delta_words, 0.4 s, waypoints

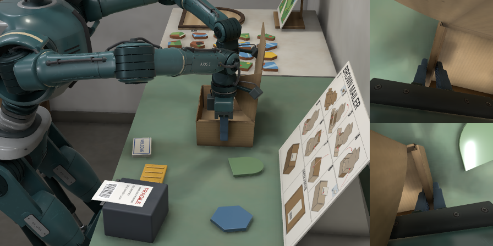R 97 779 1390, 2 100 -2, -9 -2 -100, 9. L 117 766 1611, 1 100 7, -8 7 -99, 19. Base. Camera 814, 0 47 88, 100 1 0

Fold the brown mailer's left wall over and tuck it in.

R left 1 down 8 near 2 tipnear 1 tipleft 1 close 9 L right 1 up 1 away 5 tipnear 7 tipleft 1 close 12 B500500500
